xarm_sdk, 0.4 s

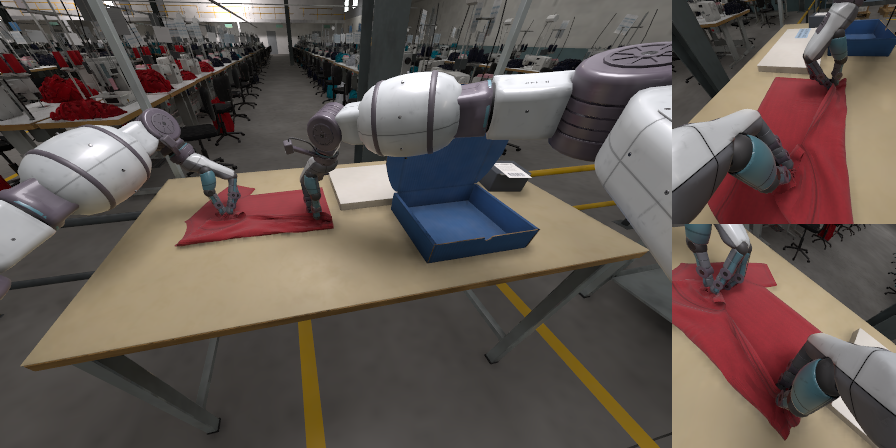R 797 -62 34, -37 1 -93, 91 20 -36, 0, tips 20 48 153, 30 64 155, 6 63 154. L 871 200 35, -41 -1 -91, -53 82 23, 0, tips 18 -49 153, 30 -64 155, 6 -65 154. Base. Camera 259 -17 430, 76 -15 -63, -20 -98 0
right.set_servo_cartesian([797.1, -62.2, 34.4, -158.6, -4.7, 100.5])
right.set_gripper_position(0)
right.move_thumb(20.1, 48.2, 153.3)
right.move_index(29.9, 63.9, 155.2)
right.move_middle(5.6, 62.6, 153.9)
left.set_servo_cartesian([870.6, 199.7, 34.8, 165.7, -19.9, -142.1])
left.set_gripper_position(0)
left.move_thumb(18.2, -48.9, 153.0)
left.move_index(29.8, -64.0, 155.2)
left.move_middle(6.2, -64.6, 153.5)
base.move(0.0, 0.0, 0.0)

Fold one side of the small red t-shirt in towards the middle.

right.set_servo_cartesian([805.5, -62.4, 34.7, -161.2, -4.3, 100.9])
right.set_gripper_position(304)
right.move_thumb(21.6, 26.0, 152.8)
right.move_index(29.6, 89.4, 154.3)
right.move_middle(5.7, 88.8, 154.1)
left.set_servo_cartesian([874.3, 199.7, 37.1, 165.8, -19.7, -142.2])
left.set_gripper_position(343)
left.move_thumb(21.5, -22.9, 153.2)
left.move_index(29.5, -92.2, 153.9)
left.move_middle(5.8, -90.6, 153.9)
